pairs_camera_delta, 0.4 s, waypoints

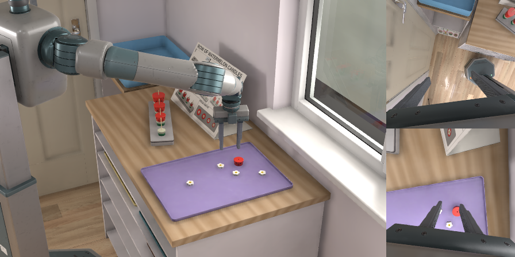R 143 66 2209, 1 86 51, 99 -6 8, 55. L -735 -514 2504, 1 87 50, 73 33 -60, 128. Base. Camera 1238, -1 -86 -50

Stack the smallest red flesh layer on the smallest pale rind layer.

R: position x=+33 y=+27 z=-19 rotation rx=+0.0 ry=+0.5 rz=-0.1 | L: position x=+0 y=+0 z=+0 rotation rx=+0.0 ry=+0.0 rz=+0.1 | base forward=+0 left=+0 turn_left=+0.0
